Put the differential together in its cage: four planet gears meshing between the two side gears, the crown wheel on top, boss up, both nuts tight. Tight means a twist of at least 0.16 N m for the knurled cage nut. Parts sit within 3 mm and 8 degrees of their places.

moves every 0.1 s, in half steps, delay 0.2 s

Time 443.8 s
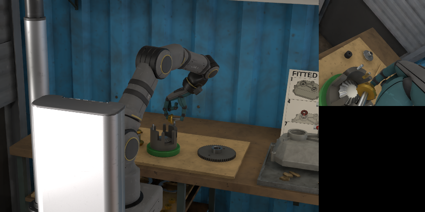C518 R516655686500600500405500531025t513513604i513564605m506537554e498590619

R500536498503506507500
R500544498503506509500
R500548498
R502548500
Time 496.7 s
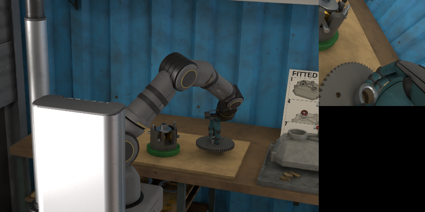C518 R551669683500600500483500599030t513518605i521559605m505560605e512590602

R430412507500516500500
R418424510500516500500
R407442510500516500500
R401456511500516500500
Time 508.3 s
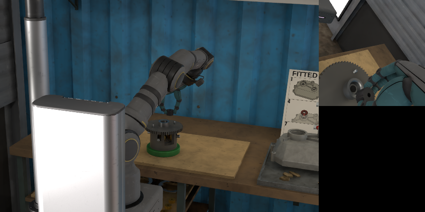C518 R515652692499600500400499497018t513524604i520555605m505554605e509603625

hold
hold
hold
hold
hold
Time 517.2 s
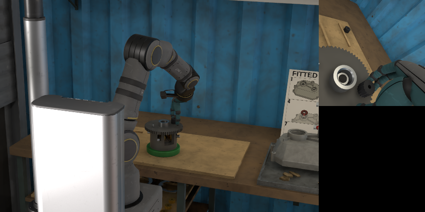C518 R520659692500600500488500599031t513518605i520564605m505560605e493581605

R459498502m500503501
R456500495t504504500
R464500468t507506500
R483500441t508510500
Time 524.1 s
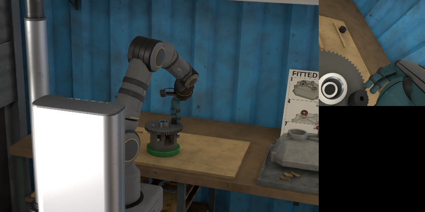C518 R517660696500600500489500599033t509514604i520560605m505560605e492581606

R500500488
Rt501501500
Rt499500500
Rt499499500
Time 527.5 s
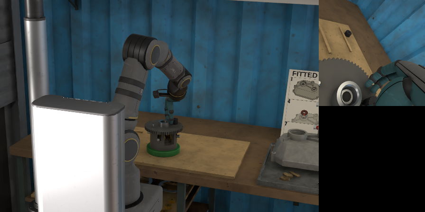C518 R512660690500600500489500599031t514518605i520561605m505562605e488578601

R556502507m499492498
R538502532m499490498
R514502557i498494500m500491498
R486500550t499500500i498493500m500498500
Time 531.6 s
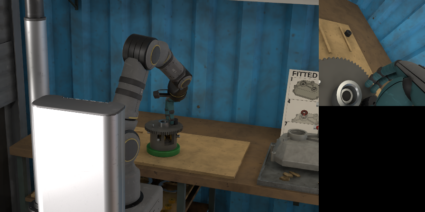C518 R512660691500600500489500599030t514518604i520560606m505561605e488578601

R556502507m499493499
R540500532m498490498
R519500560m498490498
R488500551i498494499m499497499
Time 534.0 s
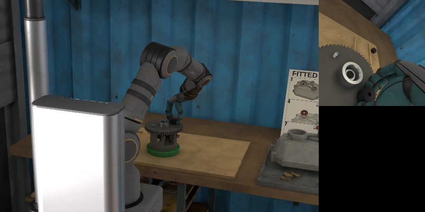C518 R517660693499600500438500578022t513522604i520557605m505557605e502586610

hold
Rt502524490i498488496m499489496
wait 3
R500500502500518500500
R500500502500538498500
R500498500500552498500
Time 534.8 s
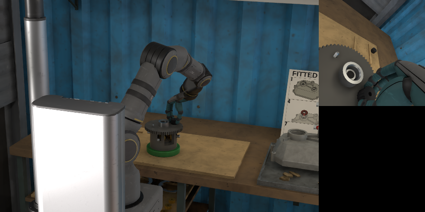C518 R517660693499600500438500578017t513525604i520555605m504554604e501586609

R500498500500556500500
R502498502500556500500
R502498502500554500500
R502498502500538500500
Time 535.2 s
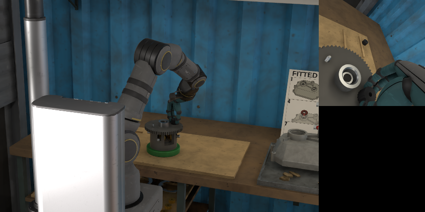C518 R516660693500600500463500593016t509525603i520554604m504554605e495582606

R504498501500522500500t509524491m500489495
hold
Rt512524491i498491497m500488495
hold
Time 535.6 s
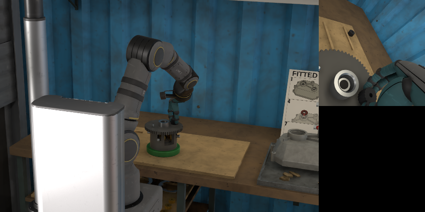C518 R516660693499600500482500598016t507526603i520553604m505555605e492580604

R504498501500504500500
R504498503500514500500
R504498503500526500500t512525490i498490497
R504498503500536498500
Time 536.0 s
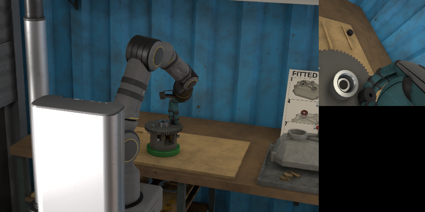C518 R516660693499600500484500599016t508525603i520553604m505555605e492580604

R504498501500538498500
R504498501500528500500
R504498501500516500500t514525490
hold
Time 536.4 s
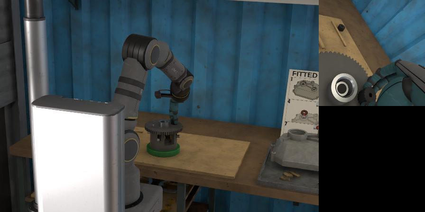C518 R516660693500600500502500600016t508525603i521553605m505555605e488579603

hold
hold
Rt511520493i498492497m500490496
Rt504507499i499497499m500497499
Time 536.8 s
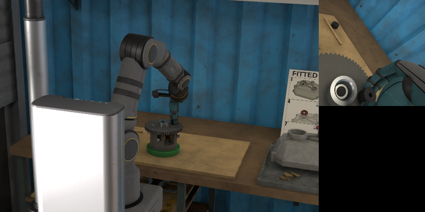C518 R516660693500600500506500600017t509525604i521553605m505555605e488578603

Rt500499500i500501500m500501500
Rt500499500
Rt501499500i500502500m500502500
R502500500t501498500i500502500m500502500
Rt501494500i500506500m500506500
Rt503493500i499507500m500504500
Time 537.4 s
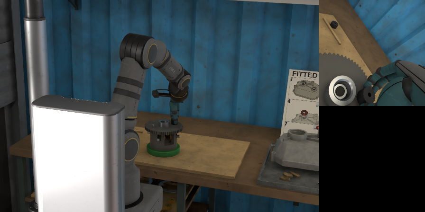C518 R517660693500600500507500600022t508522604i521556605m505557605e488578603

Rt503496500i499504500
hold
Rt502500500
hold
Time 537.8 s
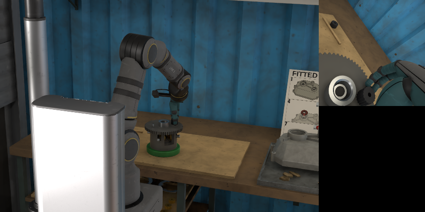C518 R516660693500600500507500600032t512517604i520561605m505561605e488578603

hold
R500488500t501497500i500503500m500503500
R500476502
R490456513m500503500
R476442527
R452436551500498500500
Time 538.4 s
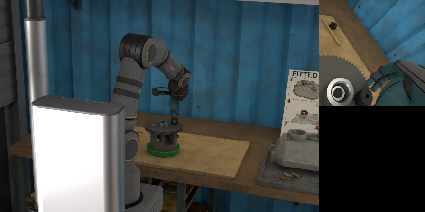C518 R516657693500600500507500600037t513514604i520564605m505564605e487578602

R432440573500496500500
R415454590500494500500
R408468597
R404484601500496500500
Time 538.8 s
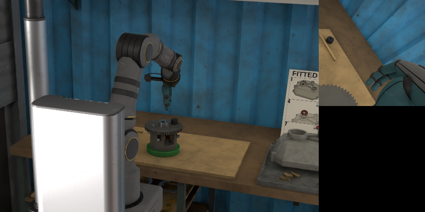C518 R506646704500600500505500600038t513514604i520564605m505565605e484579606

R404498601500496500500
R406516599502494500500
R411532596502494500500
R415554590502494500500
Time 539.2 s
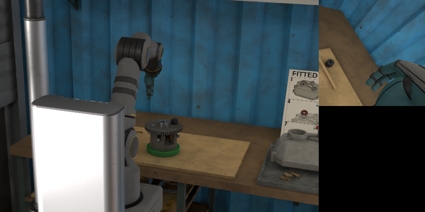C518 R489645722500600499502501600038t513514604i520564605m505565605e482585619

R423572583
R433590571502496500500
R445598558502496500500
R459602544502496500500
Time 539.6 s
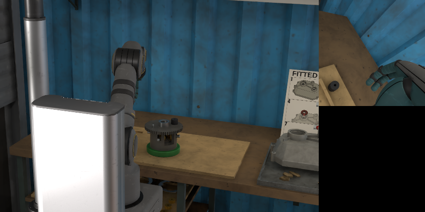C518 R475656737500600499500501600038t513514604i520564605m505565605e478597633

R471596532502496500500
R483578520
R490556511
R497530506
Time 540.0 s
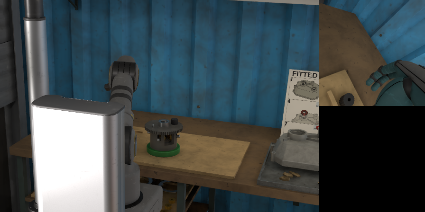C518 R469673743500600499497501600038t513514604i520564605m505565605e475608641

hold
hold
hold
hold
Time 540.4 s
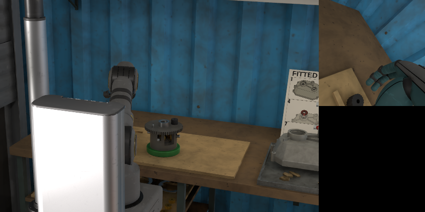C518 R468677744500600500497500600038t513514604i520564605m505565605e475610642

hold
hold
R502498498
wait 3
R502506498
R502516498
R504530499
R502534498
R502530498
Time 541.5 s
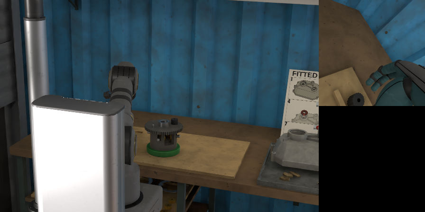C518 R469678744500600500497500600038t513514604i520564605m505565605e475611642

R502518498
hold
hold
R500502500
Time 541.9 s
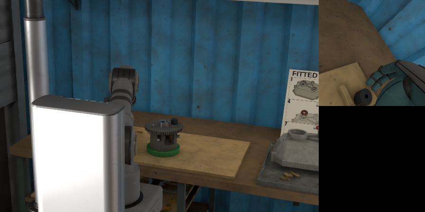C518 R469683744500600500497500600038t513514604i520564605m505565605e475612643

hold
Rt500500501
Rt500502500i500498500m500498500
Rt500508500i500492500m500492500
Rt500512500i500489500m500488500
Ri500490500m500489500
R502502500t500511500i500496500m500495500
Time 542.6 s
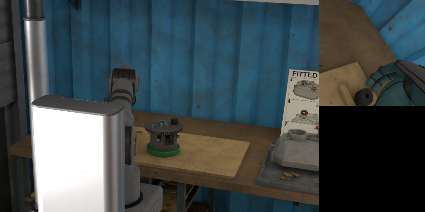C518 R469683744500600500497500600033t512515604i520560605m505560605e475613643

Rt500507499i500497500m500497500
Rt501504499i500499500
Rt501509497i499497499m500496498
Rt501514496i499495498m500494497
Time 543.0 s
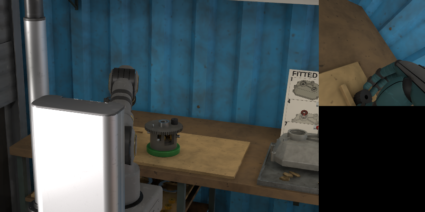C518 R469683744500600500497500600022t512519605i520553605m505553606e475612643

Rt501516496i499494498m500494497
Rt501516496
hold
hold
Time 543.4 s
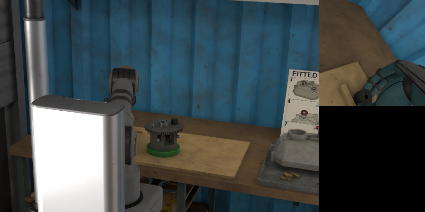C518 R469683744500600500497500600019t513521604i520552605m506552605e475612643

hold
R502492500500498500500
R502480498500494500500
R507452491502480500500t501512498i499495499m499495499
R511424479502462500500t501510498i499496499m499496499
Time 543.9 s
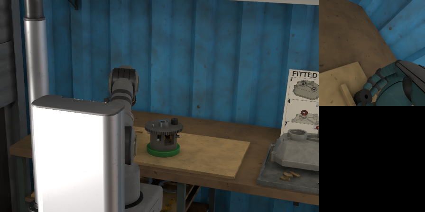C518 R469683744500600499497501600018t512521604i520553605m506552605e475612643

R522402461500440502500t501509498
R529394444500422502500t501511497i499494498m500495497
R538398425500410502500t501512497m500494497
R544408410500406500500t501514497i499493498
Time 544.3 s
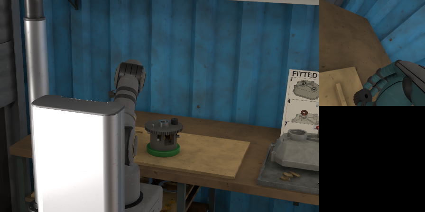C518 R471671740500600500473500596019t513522605i520553605m505552605e485605638

R550426398500406500500t501514496
R555442391500406502500
R559458382498406502500
R561470376498406502500
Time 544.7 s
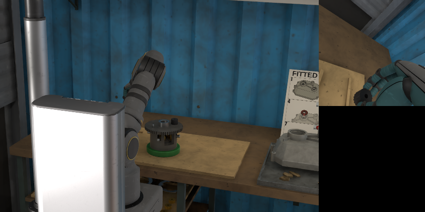C518 R478656724501600501427500568018t513522605i520553605m505552605e498600630

R562480374498404502500
R561490376498404502500
R556498383498408502500
R551504394498416502500
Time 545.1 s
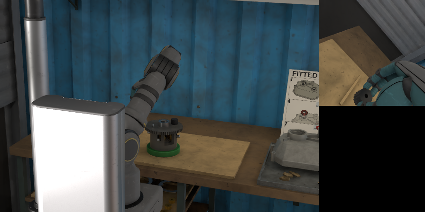C518 R488651703501600501402500519018t513522604i520553605m505552605e506598623

R539504419496432499500
R529504444496450499500
R515502470
R508502487498488500500
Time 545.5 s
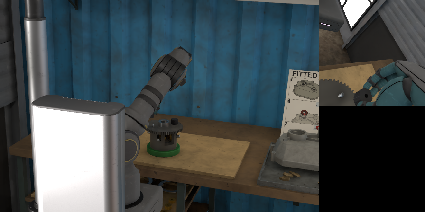C518 R496651687500600501404500472018t513522604i520553605m505552605e509598620

R503500496
Rt500513497m500494498
Rt500508498i499494498m500496499
hold
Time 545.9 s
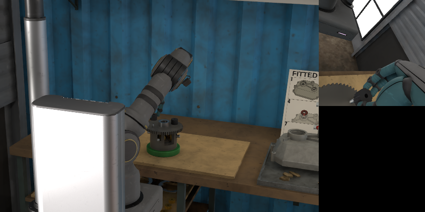C518 R497652684500600500407500464018t513522604i520553605m505552605e509598619

hold
Ri499495499
R500500500
hold
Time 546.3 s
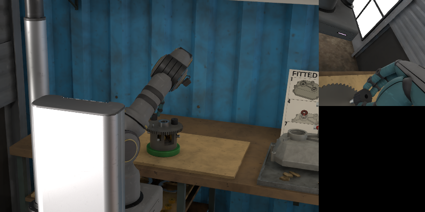C518 R497652684500600500407500464019t512521604i520553605m505552605e509598619

hold
R500502500
R500506498500500502500
R500510498498500502500
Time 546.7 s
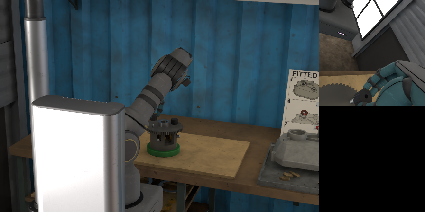C518 R497652684500600500407500464019t512521604i520553605m505552605e509598619

R498512498
R498512500498500502500
R498514500
R500514500
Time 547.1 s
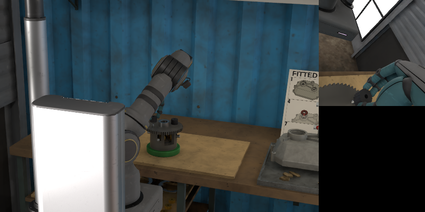C518 R497654684499600499407499464019t512521604i520553605m505552605e510598620

R500514500
R500512498
R500512498
R500510500
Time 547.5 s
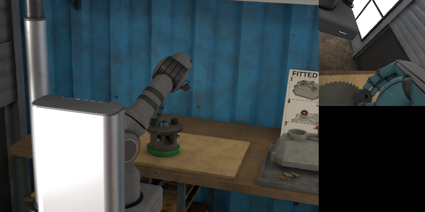C518 R497657684499600499407498464019t512521604i520553605m505552605e510599620

R502506500
R500502500
hold
hold
R500500500500542500500t502512497i499494498m500495498
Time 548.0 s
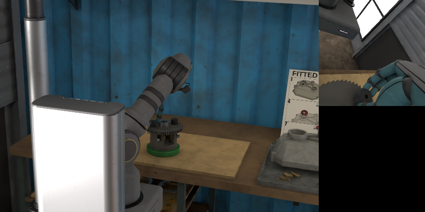C518 R497658684499600499407498464019t512521604i520552605m505552605e510599620

R500500502500584500500t502513497
R502500500498616500500t502514497i499493498m500495498
R502500500500624502500
R502500500500626502500
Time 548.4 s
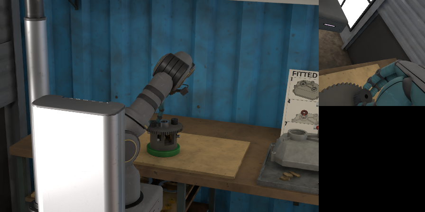C518 R497658684499600499400499501018t511521604i520552605m506551605e510593612

R502500500500620500500
R502500500500586500500
hold
hold
